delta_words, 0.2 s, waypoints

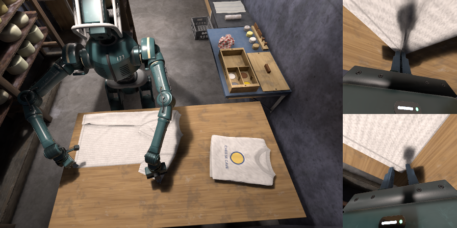R -614 1034 293, 1 100 -1, 76 -1 -65, 32. L -100 1044 200, 8 95 -30, 96 1 27, 3. Base. Camera 1060, -2 85 52, 100 3 0

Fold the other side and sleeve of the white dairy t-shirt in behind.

R down 12 tipaway 0 L down 4 away 1 tipaway 0 close 3 B500500500
